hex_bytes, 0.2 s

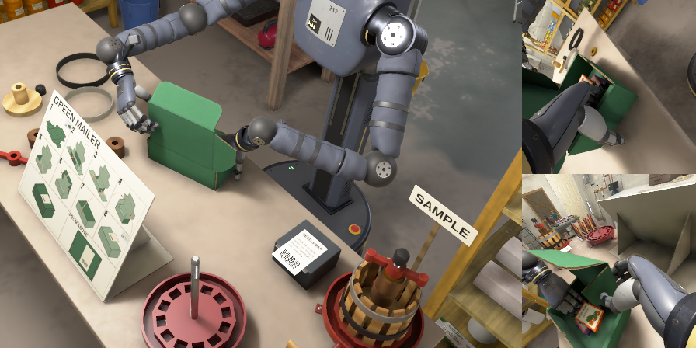R -178 989 1108, 79 59 -19, -23 0 -97, 29, tips 15 29 123, 20 72 125, 4 74 124, -12 76 122, -27 77 109. L 10 1121 1079, -12 98 -14, 68 -2 -73, 83, tips 15 3 125, 21 -94 126, 4 -96 125, -12 -96 122, -28 -97 106. Base. Camera 1140, 7 73 68, 100 -10 0

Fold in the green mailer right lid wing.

82783D8377F57FE805DFB8008008007FF7D27F68007D97F78007C88008007C58008008008008008008004FC80080080080080C803800800800800800800800800800800800800
